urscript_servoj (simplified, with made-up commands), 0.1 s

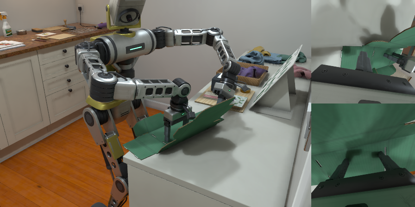R joints 84 29 -97 98 -94 82 -104, 424 -89 15, -5 1 -100, -12 -99 0, 89. L joints 94 49 -110 94 -61 49 -155, 479 139 50, 6 -55 -84, -13 -83 54, 0. Torso joints 388. Base. Camera 976 -843 597, -60 68 -43, 75 66 1
right: servoj([1.4601, 0.5069, -1.6881, 1.7025, -1.6359, 1.4276, -1.8146])
right: rq_move(48)
left: servoj([1.6398, 0.8489, -1.9251, 1.6493, -1.0730, 0.8525, -2.7084])
left: rq_move(255)
set_torso([0.388])
set_base([0.000, 0.000, 0.0000])

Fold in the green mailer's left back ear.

right: servoj([1.4452, 0.5031, -1.6973, 1.6887, -1.6347, 1.4192, -1.8364])
right: rq_move(47)
left: servoj([1.5230, 0.7337, -1.8344, 1.3938, -0.8968, 0.8616, -2.8668])
set_torso([0.383])
set_base([0.000, 0.000, 0.0001])
